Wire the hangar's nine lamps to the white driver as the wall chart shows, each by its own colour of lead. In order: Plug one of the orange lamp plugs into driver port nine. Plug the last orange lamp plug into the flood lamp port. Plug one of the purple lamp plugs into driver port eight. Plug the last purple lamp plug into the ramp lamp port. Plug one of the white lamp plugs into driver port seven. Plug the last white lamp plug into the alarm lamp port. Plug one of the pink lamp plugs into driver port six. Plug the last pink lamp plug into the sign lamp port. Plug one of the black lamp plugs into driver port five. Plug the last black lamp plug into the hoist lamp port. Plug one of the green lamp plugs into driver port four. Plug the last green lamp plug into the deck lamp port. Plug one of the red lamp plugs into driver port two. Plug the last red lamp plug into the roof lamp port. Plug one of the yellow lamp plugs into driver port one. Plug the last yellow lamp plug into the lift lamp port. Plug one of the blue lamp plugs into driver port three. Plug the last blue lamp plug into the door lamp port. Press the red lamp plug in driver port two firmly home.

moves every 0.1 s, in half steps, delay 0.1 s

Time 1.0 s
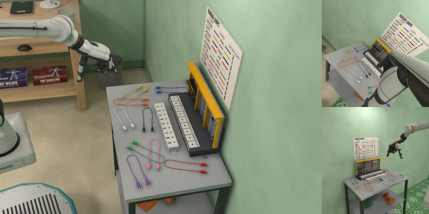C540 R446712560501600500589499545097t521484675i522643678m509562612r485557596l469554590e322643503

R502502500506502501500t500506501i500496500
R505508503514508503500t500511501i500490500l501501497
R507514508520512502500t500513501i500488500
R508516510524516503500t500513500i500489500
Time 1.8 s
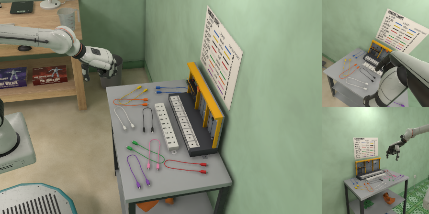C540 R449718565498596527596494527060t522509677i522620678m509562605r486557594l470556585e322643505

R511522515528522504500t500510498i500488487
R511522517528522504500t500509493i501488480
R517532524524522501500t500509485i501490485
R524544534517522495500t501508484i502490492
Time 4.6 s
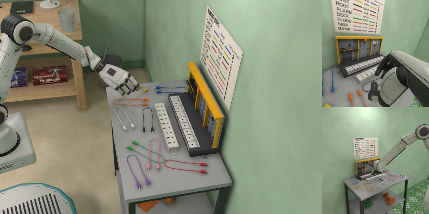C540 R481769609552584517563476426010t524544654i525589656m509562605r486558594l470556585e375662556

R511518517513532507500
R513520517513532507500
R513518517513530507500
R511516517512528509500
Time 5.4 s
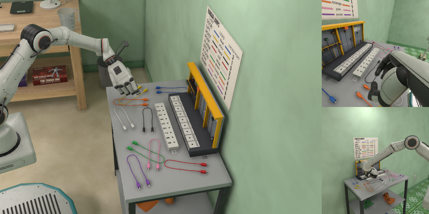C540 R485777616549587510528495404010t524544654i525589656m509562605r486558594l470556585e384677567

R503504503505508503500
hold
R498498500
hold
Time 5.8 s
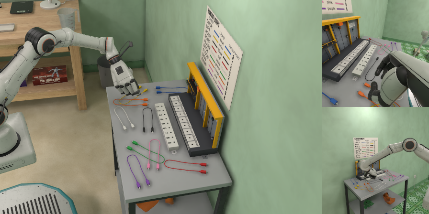C540 R486779617548587510521499402010t524544654i525589656m509562605r486558594l470556585e387680569

R500498498502500500500
hold
R501500496
R507516495
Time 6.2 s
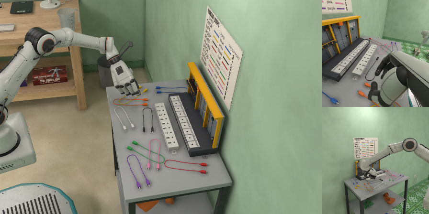C540 R486779617547587510521500402010t524544654i525589656m509562605r486558594l470556585e387680569

R518532494
R524546493
R526552491
R526552491
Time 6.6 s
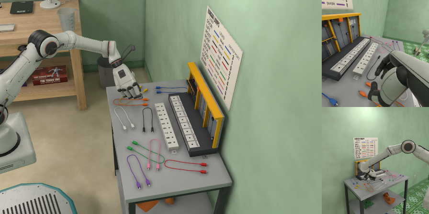C540 R491787616547588510521500402010t524544654i525589656m509562605r486558594l470556585e391687571

R524548493
R518542494
R513536497
R509528498
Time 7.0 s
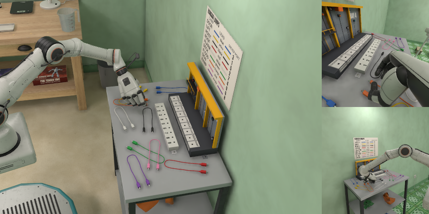C540 R495797615547588510521500402010t524544654i525589656m509562605r486558594l470556585e394693572

R505518497
R502508488
R500502480
R501498478
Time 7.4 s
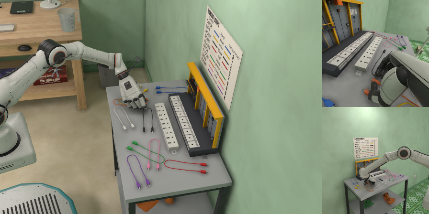C540 R497802614547587510521500402010t524544654i525589656m509562605r486558594l470556585e395695572

R502496480
R502496480500502500500
R500500480
R499504485
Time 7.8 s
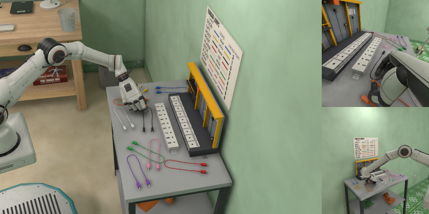C540 R497802610548587510520500402010t524544654i525589656m509562605r486558594l470556585e396693570

R497508493
R497508497
R497506497
hold
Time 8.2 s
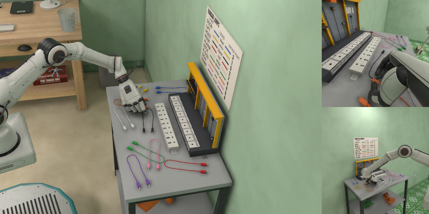C540 R497803609548587510520500402010t524544654i525589656m509562605r486558594l470556585e396693570

hold
Ri499500500
hold
R497500497500506500500t500505500i500496500
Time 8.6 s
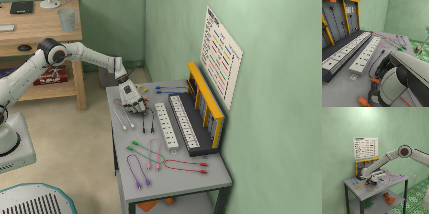C540 R497803609548587510520500402010t525544654i525589656m509562605r486558594l470556585e396694570

R494500501500520500500
R493500503500526500500i501495500
R496500501500516500500t499503500i500495500
Ri500495500
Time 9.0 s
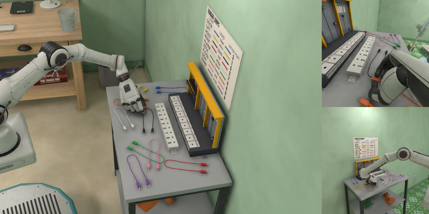C540 R496804609548587503507500400003t525549654i526585656m509561605r486558594l470556585e397699572

Rt499502500i500495500
R500500498t500503500i501495500
Rt499498500i500498500
Rt500504499i501495498m500500499r500500499l501500499
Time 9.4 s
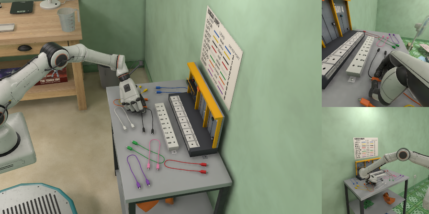C540 R496803609548587503506500400000t525550654i526580657m509561605r486558594l470556585e397700573

Rt501510496i502490495m500500496r499500496l501500496
Rt502516493i503486492m500500495
Ri502486492m500500495r500500496l501501496
Rm500500495r500500496l501501496
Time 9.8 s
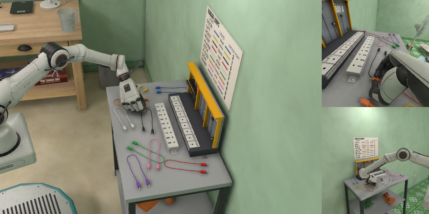C540 R496804609548587503506500400000t525551654i527579656m509562600r486557590l470556581e397700573

Rm500500496r500501496
Rm500500496r500501496l500501497
Rm500500496r500501496l500501497
R498494498m500500496r500501496l500501497
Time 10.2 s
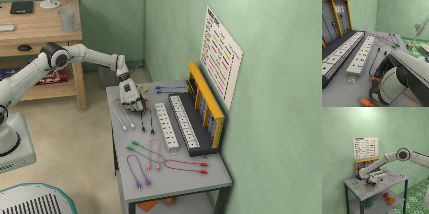C540 R496804609548587503506500400000t525551654i526579656m509562594r486558584l470558576e397700573

R500486498m500501496r499501496l500501497
R500478498t501513494i502488493m500501497l500501497
R500476498t501509497i502492496m500501497r500502497
R498474498t500507497i501494497m500502498r500502498l500501499
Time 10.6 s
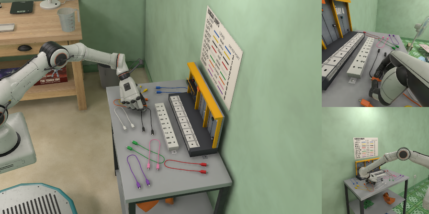C540 R496800609548587503506500400000t524551654i526579656m509563590r486559580l469559573e397698572

R498474498t501507497r500502499
R500476498i501493497
R500482498
R500488498
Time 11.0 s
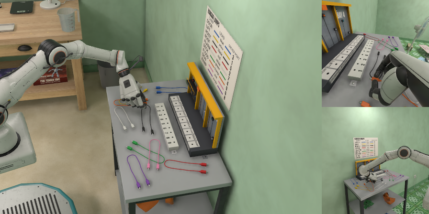C540 R496796609548587503506500400000t524551654i526579657m509564588r486561579l469560572e396695571

hold
hold
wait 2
R499496496
R497496495
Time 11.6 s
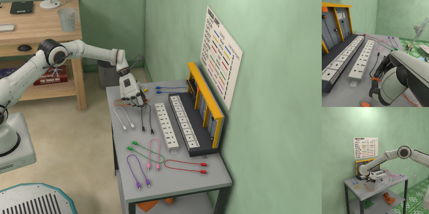C540 R496795609548587503506500400000t524551654i526579657m509564588r486561579l469560572e396695571

hold
hold
hold
R487508495
R475518491
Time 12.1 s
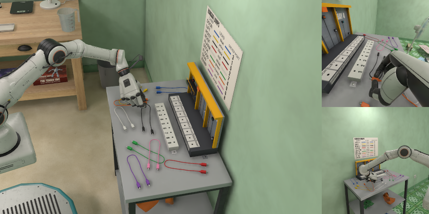C540 R496795608548587503506500400000t524551654i526579657m509564588r486561579l469560572e396695571

R471524492
R473524492
R481524494
R491520496
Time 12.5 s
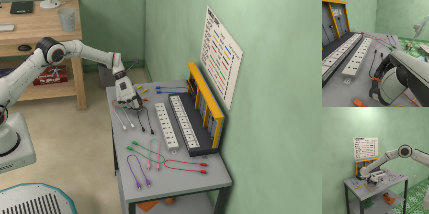C540 R490800607549587503506500400000t524551654i526579657m509564588r486561579l469560572e394693572

R497510497
hold
R498498498
hold
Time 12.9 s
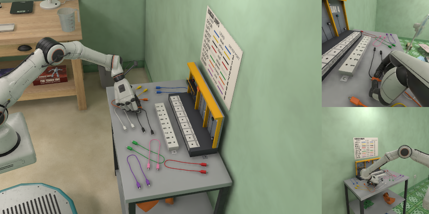C540 R489803607548587503506500400000t524551654i526579657m509564588r486561579l469560572e394694572

Rm500500501
Rt501504498i501497497m500499504r500499502l501499502
Rt500498499i499505499m500499508r500498505l501497507
Rt500493501i499509500m500498512r500497511l502495509
Rt500493501i499509500m500499507r500498507l501497509
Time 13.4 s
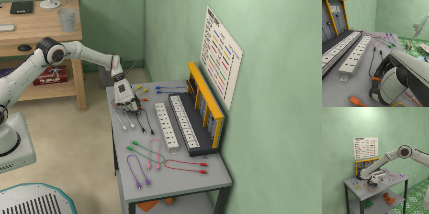C540 R489803607548587503506500400001t524550654i526582656m509563595r486559583l469557577e394694572

hold
Rm500500503r500500503
Rl500500502
Rm500500503r500500503
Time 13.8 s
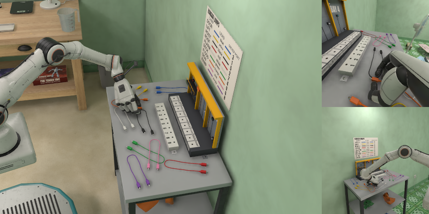C540 R489803607548587503506500400011t524543655i525590656m509562602r486557591l470555584e394694572

Rm499500503r500500503
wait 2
Rm500500501
R499494496i500499500
R499492496
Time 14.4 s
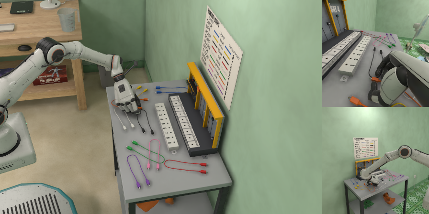C540 R489803607548587503506500400011t524543655i525590656m509562605r486557594l469555585e394694572

R500490498
R500490498
R498490498
R498494498
